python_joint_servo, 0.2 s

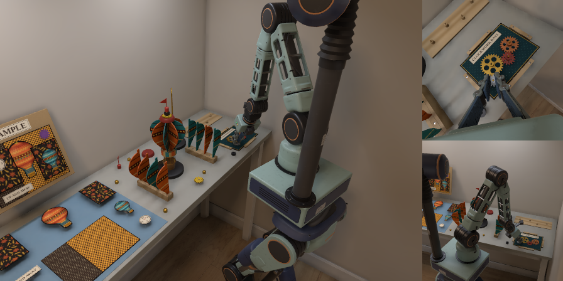R joints 17 31 -1 142 0 -24 2, 441 -137 37, 48 -17 -86, -33 -94 0, 13. Torso joints 377. Base. Camera -421 797 794, 64 -57 -52, -65 -76 3
arm.servo_j([0.289, 0.546, -0.026, 2.481, 0.003, -0.421, 0.031])
arm.gripper.move(0.013)
torso.move(0.377)
base.move(0.000, 0.000, 0.000)

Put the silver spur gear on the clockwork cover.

arm.servo_j([0.289, 0.557, -0.025, 2.479, 0.003, -0.430, 0.032])
arm.gripper.move(0.000)
